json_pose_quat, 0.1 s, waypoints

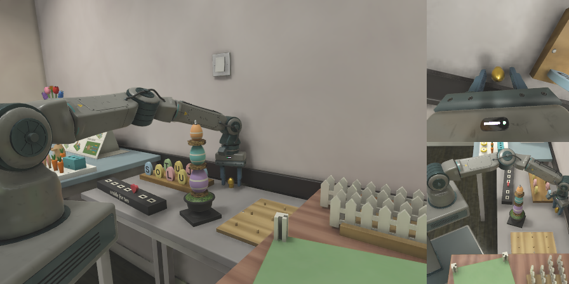R 681 -303 20, 0 0 -100, 11 99 0, 52. Base. Camera -323 -451 381, 96 20 -19, 20 -98 -4
{"arm": {"position": [0.681, -0.303, 0.020], "rotation": [0.000, 0.055, 0.998, 0.000], "gripper": 0.052}, "base": [0.000, 0.000, 0.000]}

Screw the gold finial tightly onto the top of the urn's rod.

{"arm": {"position": [0.681, -0.303, 0.021], "rotation": [0.005, 0.054, 0.999, 0.000], "gripper": 0.018}, "base": [0.001, 0.000, 0.001]}
